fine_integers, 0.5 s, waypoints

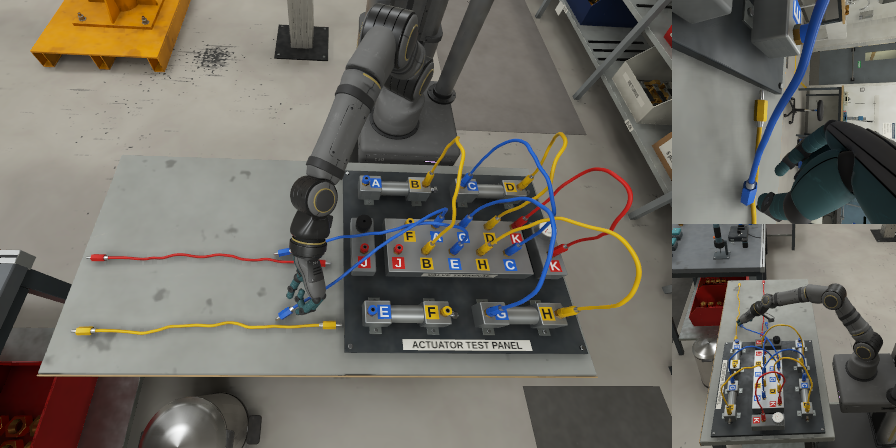R 626 -247 871, 32 -51 -80, 85 53 -1, 12, tips 13 22 105, 13 57 106, 6 37 62. Base. Camera 758 -197 1482, -45 4 -89, -2 100 5
62566,-24682,87056,12304,22358,-4147,1240,1285,2178,10473,1290,5670,10553,566,3686,6195,0,0,0

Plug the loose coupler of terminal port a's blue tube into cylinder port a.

63993,-26687,83701,13162,22498,-3381,1243,1240,2134,10474,1258,5705,10553,562,3707,6194,-11,2,0
